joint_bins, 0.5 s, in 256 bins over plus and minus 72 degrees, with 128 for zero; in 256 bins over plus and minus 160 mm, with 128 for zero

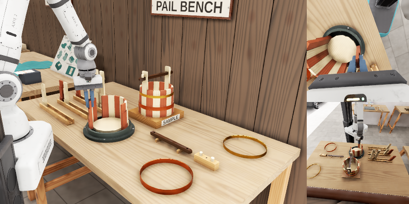R joints 45 16 136 -1 28 -57, 310 -249 138, 0 -1 -100, -21 98 -1, 9. Torso joints 506. Base. Camera -790 -354 547, 93 -14 -35, -15 -99 1

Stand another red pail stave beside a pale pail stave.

128 132 128 128 124 128 0 128 128 128 128
